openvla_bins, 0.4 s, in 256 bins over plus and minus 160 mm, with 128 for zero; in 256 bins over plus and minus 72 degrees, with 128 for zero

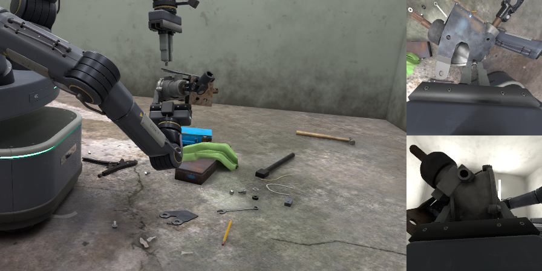R -85 -143 1220, 6 -90 44, -98 2 18, 77. L -104 -223 1199, 2 100 7, -42 7 -90, 11. Camera 612, 9 -95 -28

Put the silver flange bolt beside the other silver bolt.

128 128 128 128 128 128 156 128 125 128 128 128 128 0
